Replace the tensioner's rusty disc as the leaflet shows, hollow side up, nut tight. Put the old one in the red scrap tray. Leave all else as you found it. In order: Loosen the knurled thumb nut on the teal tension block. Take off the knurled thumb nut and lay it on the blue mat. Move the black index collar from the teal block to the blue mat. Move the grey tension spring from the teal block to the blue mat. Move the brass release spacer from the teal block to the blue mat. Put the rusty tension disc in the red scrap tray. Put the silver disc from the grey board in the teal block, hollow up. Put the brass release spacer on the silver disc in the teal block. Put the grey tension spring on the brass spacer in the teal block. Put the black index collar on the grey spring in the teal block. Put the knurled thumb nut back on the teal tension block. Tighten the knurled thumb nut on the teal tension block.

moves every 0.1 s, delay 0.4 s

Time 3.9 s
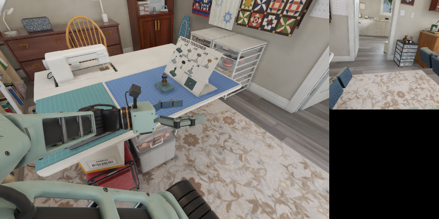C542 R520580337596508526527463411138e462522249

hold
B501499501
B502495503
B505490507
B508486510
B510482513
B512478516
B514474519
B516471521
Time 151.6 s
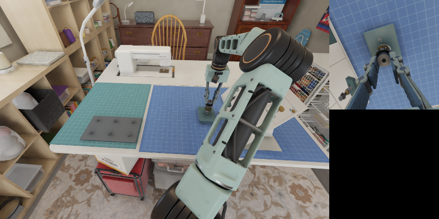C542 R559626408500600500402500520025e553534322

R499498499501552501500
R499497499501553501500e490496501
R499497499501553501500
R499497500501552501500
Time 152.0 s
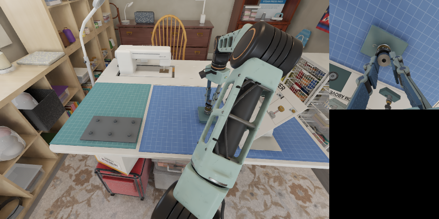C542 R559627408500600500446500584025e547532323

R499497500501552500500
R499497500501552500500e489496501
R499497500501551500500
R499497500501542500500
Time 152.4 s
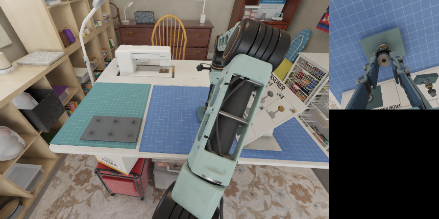C542 R559627407500600499522501598025e542530324

R499497501501529500500
R499497501501516500500
hold
hold
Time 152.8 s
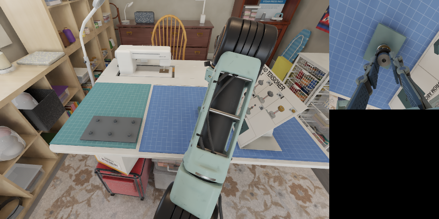C542 R559627407500600499584501555025e537529326

R499497501501488500514
R499497501501475499511e507499495
R500499499500462499500
R501501499499453500500
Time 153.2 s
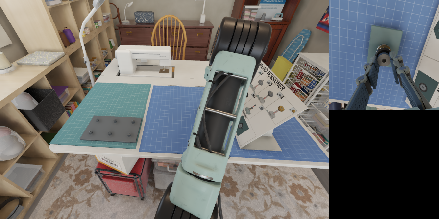C542 R559627407500600499593501536025e535529327

R501502499499449500500
R501501500500448500500
R500501500499448500500e514503496
R500501500499448499500
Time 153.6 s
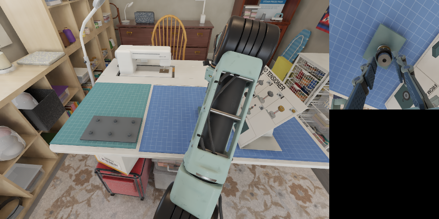C542 R559626408500600500569500572036e538529326

R500501500499447500500
R499500499499449500500e513505497
R500500500499449500500
R501500500499449500500
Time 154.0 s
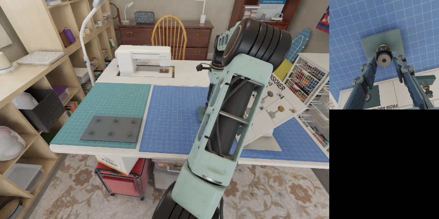C542 R559626408500600500496500600036e543530324

R500500500499449500500
R500500500500447500500e514506496
R500501500500448500500
R500501499499447499500
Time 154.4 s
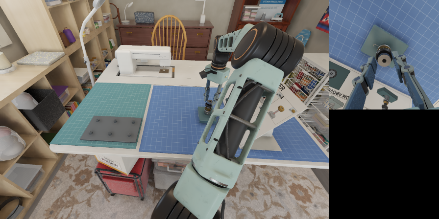C542 R559626408500600500427500568036e548532323

R500500500499449499500e512508498
R500501500499448500500
R501501500499448500500
R499500500499448500500
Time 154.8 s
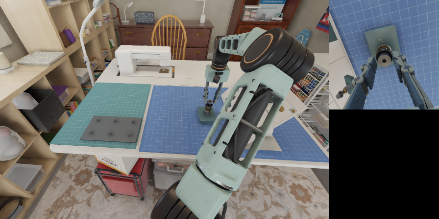C542 R559626408500600500400500495036e553534322

R500500500499449500500e513510499
R500501500499449500500
R500501500499448500500
R499500500500449500500e511510499
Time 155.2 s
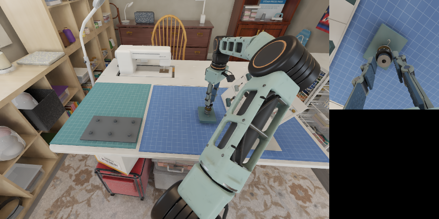C542 R559626408500600500434500425036e558538321

R501500500500448500500
R501500500499448499500
R500500500499447499500e510512500
R499500500499451500500
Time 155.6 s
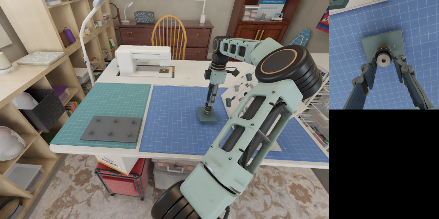C542 R559626408500600500507500400036e563542321

R500501500499459500500
R500501500500470500500
R500500500500485500500
R500500500500496500500
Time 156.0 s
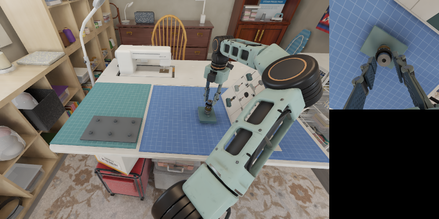C542 R559626408500600500576500435036e568546320

hold
hold
R500500500500511500484
R500500500500524500500e498497500
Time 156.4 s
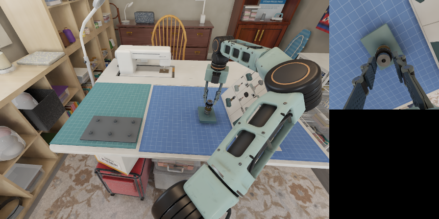C542 R559626408500600500594500467036e570549320

R500499500501537500500
R500500500501547500500
R500500500501551500500
R500500500501552500492e492491500
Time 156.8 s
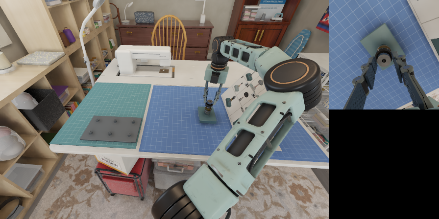C542 R559626408500600500590500456032e570549321

R500499500501553500500
R501499499501553501504
R501499499501553501500
R501499499501553500500e489491501
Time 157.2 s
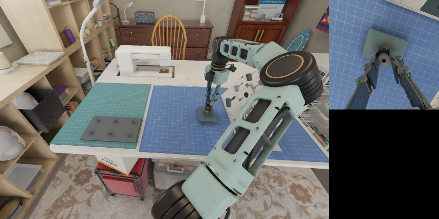C542 R559626408500600500540500408026e566545321

R500499499500552499500
R500499499501551500500
R500499499501551500500e489491500
R500499499500552500500
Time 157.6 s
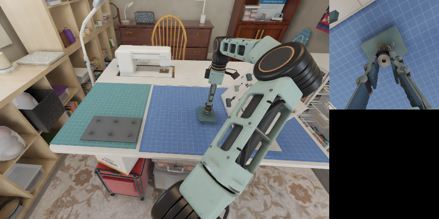C542 R559627408499600500461500408025e562540321

R500498499500553500500
R500498499501552500500e489492501
R500498499501552500500
R500498499501552500500
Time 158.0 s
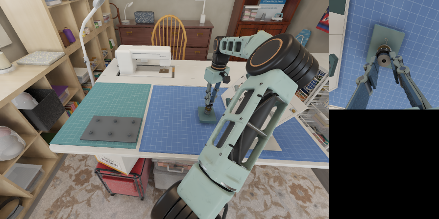C542 R559626408499600500407500463025e557537321

R500498499500552500500
R500498499501552500500e489494502
R500498499501553500500
R500498499501553501500
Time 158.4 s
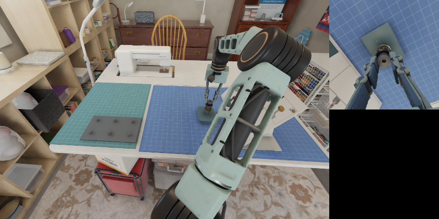C542 R559627408500600500408500540025e552534322

R499497499501552501500
R499497500501551500500e489496501
R499497500501552500500
R499497500501552500500
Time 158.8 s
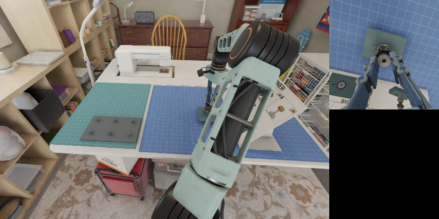C542 R559627408500600500466501594025e546531324

R499497500501551500500
R499497500502550500500e490496501
R499497500501541500500
R499497500501530500500
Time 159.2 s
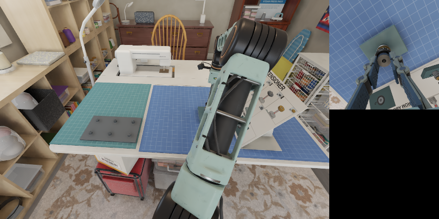C542 R559627407500600499543501590025e541530325

R499497500501516500500
hold
hold
R500497500500489499515
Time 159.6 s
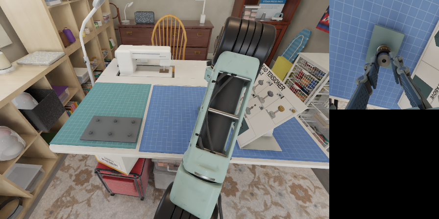C542 R559627407500600499590501543025e537529326

R500497500500476499511
R500498500500463500500
R500501499499453500500e513502496
R500502499499449500500
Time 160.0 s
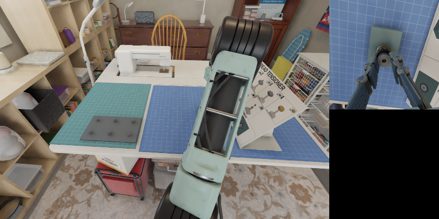C542 R559627407500600499593500537025e536529327

R501501500500449500500
R500501500500447500500
R500501500499448499500e513504497
R500501500499448499500
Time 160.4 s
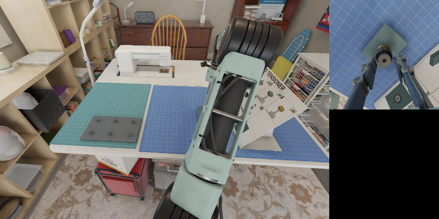C542 R559626408500600500555500583036e539529326

R501500500499448500500
R500500499499448500500
R500500500499448500500e513506497
R500501500499449500500
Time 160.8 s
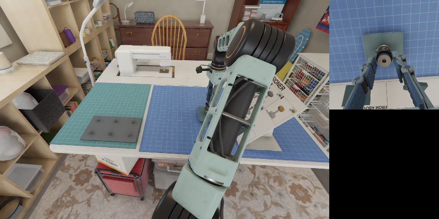C542 R559627408500600500478500598036e544530324

R500500500499449500500
R499500500499447500500e513507497
R501501500500447499500
R501501499500449500500
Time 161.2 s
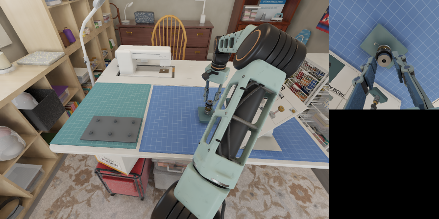C542 R559626408500600500415500553036e549532323

R499500500499448500500e513509498
R500500500499448499500
R500501500499448499500
R500500500499448500500e512510499
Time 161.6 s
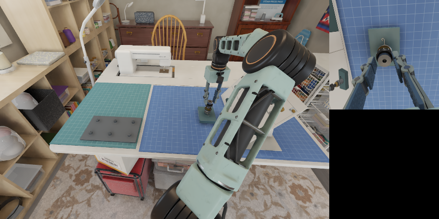C542 R559626408500600500403500476036e555535322

R500501500499448500500
R501501500499448500500
R499500500499448500500e512511500
R500500500499448500500
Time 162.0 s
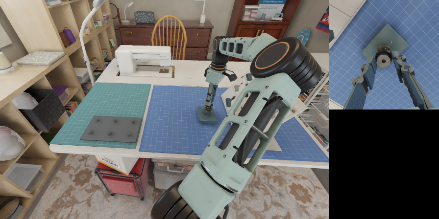C542 R559626408500600500449500414036e560538321

R500501500499449500500
R500501500499448500500e510512499
R500500500500449500500
R500500500500458500500
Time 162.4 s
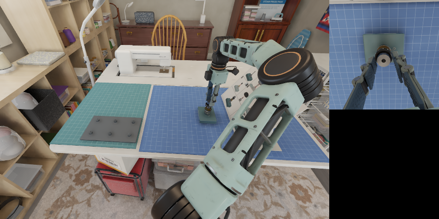C542 R559626408500600500527500404036e565543321

R500500500500470500500
R500500500500484500500
R500500500
hold
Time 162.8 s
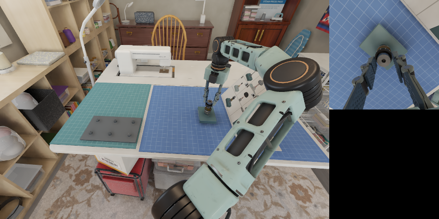C542 R559626408500600500586500449036e569548320

hold
R500500500500511500484e500501501
R500500500500524500500
R500500500500537500500
R500500500501547500500
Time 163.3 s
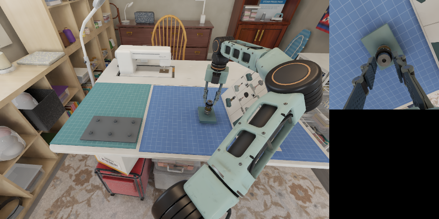C542 R559626408500600500594500467036e570549320

R500499500501551500500e492490500
R500499500500553500500
R500499500501553500492
R500499499501552500500
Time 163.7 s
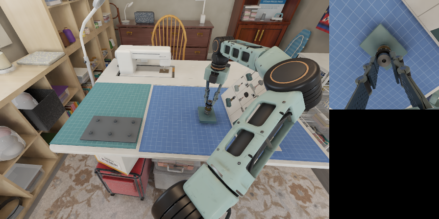C542 R559627408500600500578500438027e569548320

R500499499501552500500e490490500
R500499499501552500500
R500499499501553500500
R500499499500551500500e489491502
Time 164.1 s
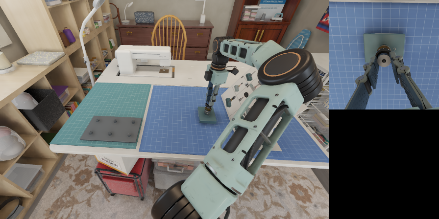C542 R559627408500600500511500401026e565543321

R500498499500551500500
R500498499500553500500
R500498499500553500500e488493502
R500498499500552500500
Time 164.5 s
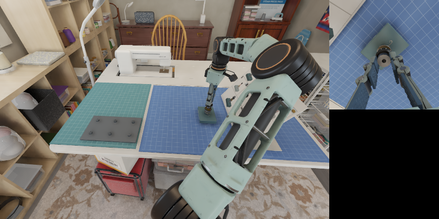C542 R559627408499600500436500424026e560538321

R500498499501552500500
R500498499501551500500e488494501
R500498499500553500500
R500498499500553500500
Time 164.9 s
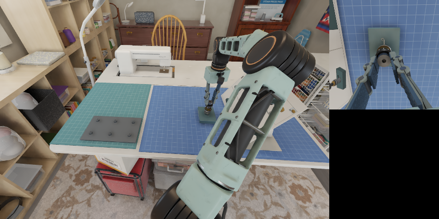C542 R559627408500600500400499492026e555535322

R500498499501552500500e489494502
R500497499501552500500
R500497500501552500500
R500497500501552500500
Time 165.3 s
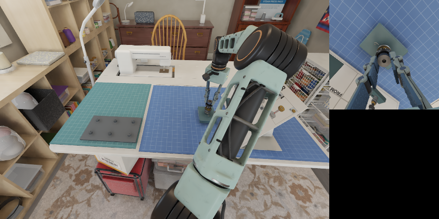C542 R559627408500600500425500566026e549533323

R500497500501552500500e490496502
R500497500501553500500
R500497500501552500500
R499497500501549500500
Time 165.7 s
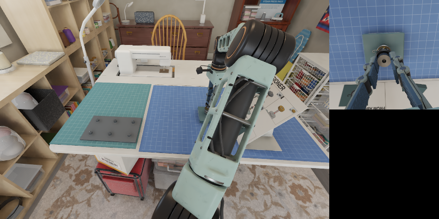C542 R559627407500600500495500600026e544531324

R499497500501541500500
R500497500501529500500e495498500
R500497500500516500500
R500497500500505500500
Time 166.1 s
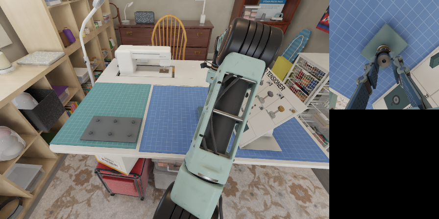C542 R559628407500600499567501574026e539530326

hold
hold
R500500500
hold
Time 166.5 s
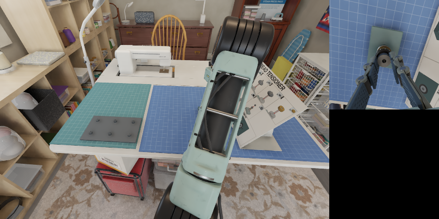C542 R559628407500600500593500536026e536529327

hold
hold
hold
hold
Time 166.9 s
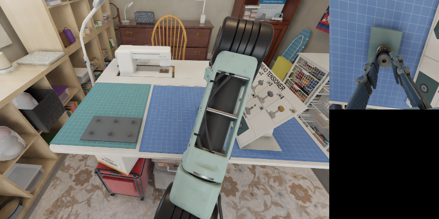C542 R559628408500600500594500535026e536529327

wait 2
R500498500500489499515
R500497500500476499510
R500497500500464500500
R500500500499454500500
R500501500499449499500e513503497
R500501500499447499500
R500500499499448500500
